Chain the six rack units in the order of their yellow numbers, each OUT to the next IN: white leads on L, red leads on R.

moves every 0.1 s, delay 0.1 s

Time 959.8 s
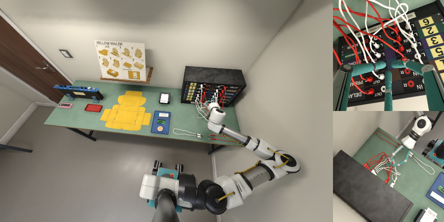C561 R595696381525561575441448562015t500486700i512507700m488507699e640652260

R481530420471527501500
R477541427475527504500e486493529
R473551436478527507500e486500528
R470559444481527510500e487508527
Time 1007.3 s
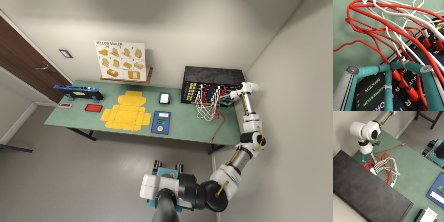C561 R627717397471592526474466590000t500497699i509506699m496502701e622661289

R499498507507501494500
R498498503514504489500
R497498498520505485500
R494499495524506482500
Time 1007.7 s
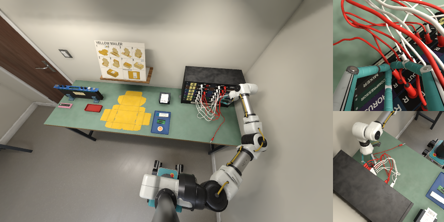C561 R628718400478592534472461588000t500497699i509506699m496502701e624662287

R493500495527505480500e534515438
R493501495529504480500
R493502495530503479500t500525488i469483484m534481480
R493503496530501479500t500523490i472484486m532482482
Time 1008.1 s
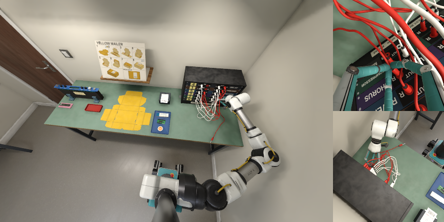C561 R629718401499581558466445576000t500497699i510505699m496502701e636667269

R494504497530499479500t500518493i478488490m525485487
R494504497528498481500t500512496i485492494m518489491
R495504498524497484500t500509497i490495496m513492494
R495504499519497486500
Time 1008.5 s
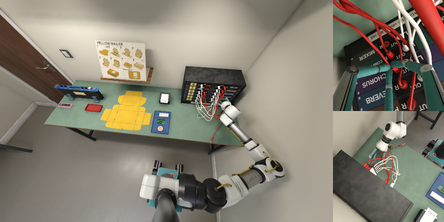C560 R629717401515558580453433558000t500497699i511504700m497503701e640673256

R496503500517497488500t500509497
R496503500516497488500
R497503500515496489500
R497504501515496489500
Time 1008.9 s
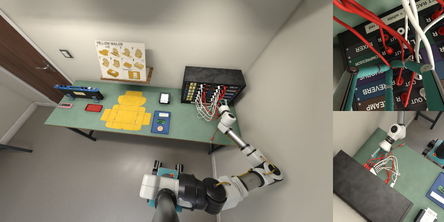C560 R628717401519541589442431544001t500497699i512504699m497504701e640680250

R498504501514496489500
R498504501515495488500
R499503501517494487500e491531490
R499505501516494488500
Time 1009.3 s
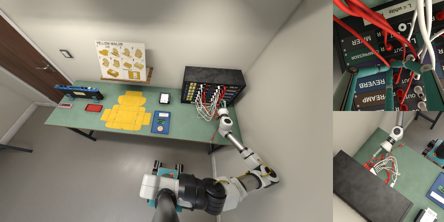C560 R627717401519527595434433532001t500497699i511504699m497504701e639686247

hold
hold
R498501502
hold
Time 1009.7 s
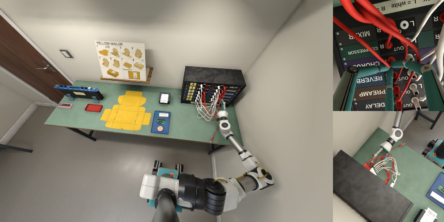C560 R627717401516512598426436520001t500497699i512505699m497505701e636693244

hold
hold
R498499504
R498500507
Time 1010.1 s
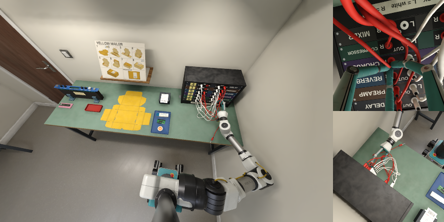C560 R627718401516512598425436519002t500497699i512506700m498505701e636694244

R499500510
R499500513
R499500515
R500500516
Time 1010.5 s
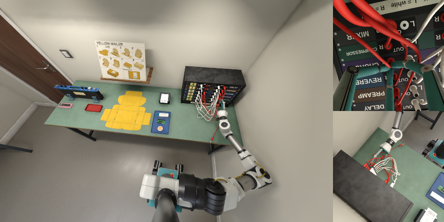C560 R627718403515512598425436519001t500498699i511506699m498505701e636695246

R499500515
R499500515
Rt500510497i488494497m513489493
Ri486493497m514488493
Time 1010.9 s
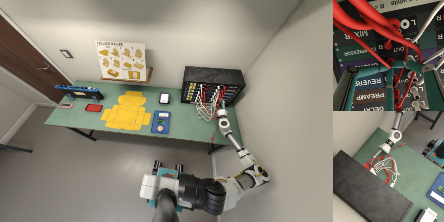C560 R628718406515511598425436519001t500497699i512505698m498505700e635696249

Rt500513496i485492496m515488493
Rt500514495i483491495m517487492
R499501512i482491494m518486491
Rt500516494i480490494m519485491
R499501508t500514495i482491495m517487492
R498501501t500504498i489495498m506493496
R497499495498501500500t500493500i498500501m494500499
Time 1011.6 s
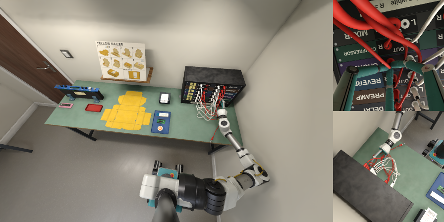C560 R628718407515511598425436519001t500497699i511505698m498504700e634696250

R496495488495503501500t500490500i501502501m490502499
R496488483490505501500t500490501e516464493
R498478478484507502500t500494500e519451495
R502477477479507498500t500499500e517449497
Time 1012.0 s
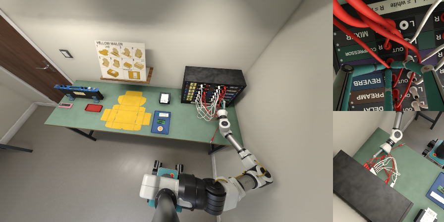C561 R627717403517514598426437522010t500489699i511506699m491505699e636692246

R509483480478504491500e513456497
R518493484477499481500i500501500e508467499
R532502488476495474500e506473499
R542510487473491469500i500501500
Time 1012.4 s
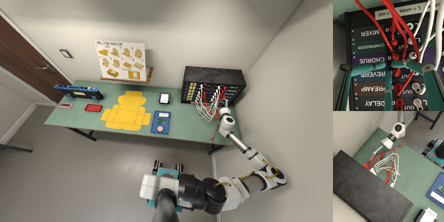C561 R630712396524534591423449539015t500486699i512507699m488506699e641677245

R546517481470488466500i499500500
R542521471467485465500
R531523459466483466500
R516523449465480469500
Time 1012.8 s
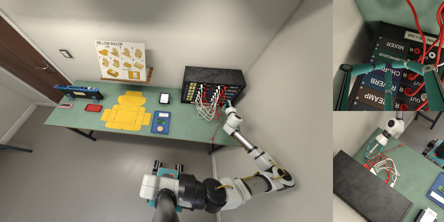C561 R644718390530552580408492539015t500486699i512507699m488506699e643670243

R501522440464477471500
R488520435463475474500
R476518433462472477500
R467516434462470481500
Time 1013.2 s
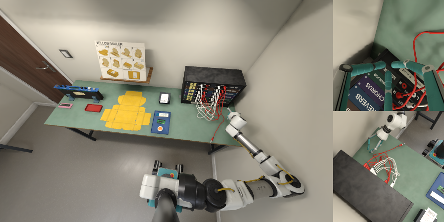C561 R647727372533569564406533512015t500486699i512507699m488506699e644664237

R461516436462468485500
R456515439463466489500
R453515442463464493500
R452516447465462498500
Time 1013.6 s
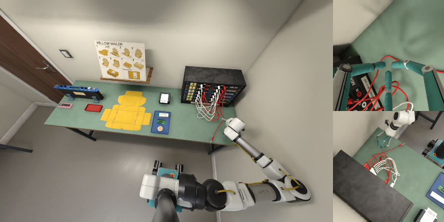C561 R636733350529586543418545465015t500486699i512507699m488506699e645662233

R451517453466461503500
R453519460468460507500e499497517
R456521468471460512500
R463521478475462515500
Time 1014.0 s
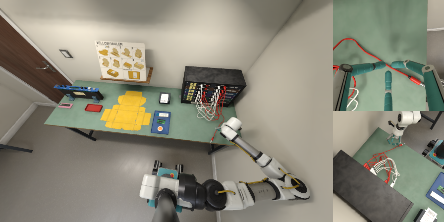C561 R621740333516597518442524422015t500486699i512507699m488506699e645661236

R472520486479467516500
R481517493484472516500
R489513498488478514500
R494509500492485511500
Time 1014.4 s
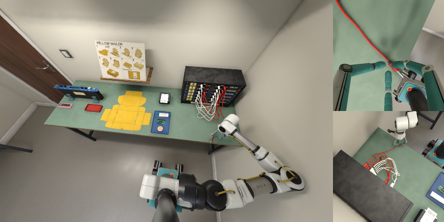C561 R610747326497600495475495403015t500486699i512507699m488506699e644662244

R497505500495491507500
hold
hold
hold
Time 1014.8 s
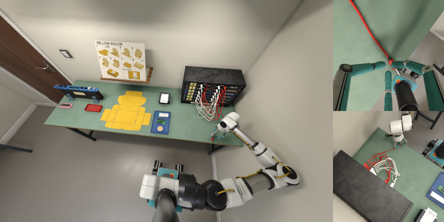C561 R608750325489599487489486402015t500486699i512507699m488506699e643663247

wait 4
R500499500
hold
hold
R499498499
hold
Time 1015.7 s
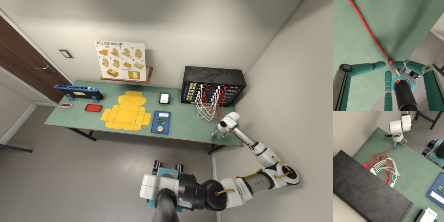C561 R608750325488598487490486402015t500486699i512507699m488506699e643663248

hold
Rt500505500i508504500m504498500
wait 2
Ri502501500
hold
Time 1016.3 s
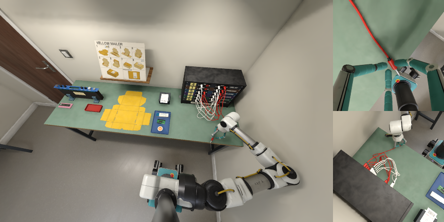C561 R608750325488598487490486402014t500491699i518511699m491505699e643663248

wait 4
R500505501
R502511503
R503517505
R503519505
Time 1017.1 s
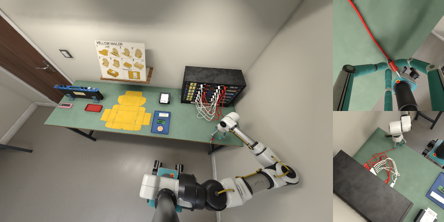C561 R608751326488598487490486402014t500491699i519511699m492504699e643663248

R502517504
R501515502
hold
hold
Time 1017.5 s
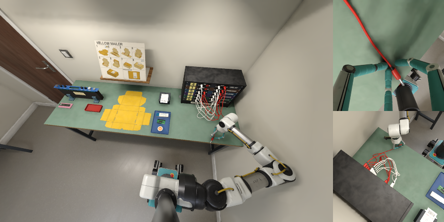C561 R610758327488598487490485402014t500492699i519511699m492504699e642665250

hold
Rt500501500i498498500m502499500
R500502498t500503501i496497500m504498500
hold
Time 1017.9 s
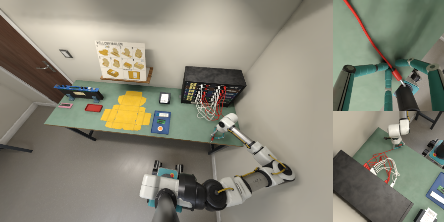C561 R610758328488598487490486402012t500493699i519512699m493504699e642665251

Rt500503501m504498500
Rt500504500i496497500m504497500
Rt500505500i496498500m505497500
Rt500505500i496498500m506496499
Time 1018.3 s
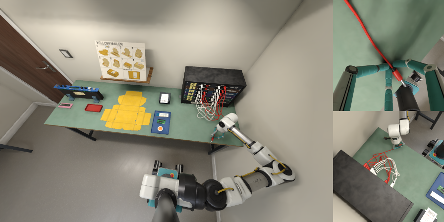C561 R610758328488599488490486401006t500495700i514508699m495504701e642665250

Rt500506500i496498500m506495499
Ri496497500
Ri495497500
Ri494496499
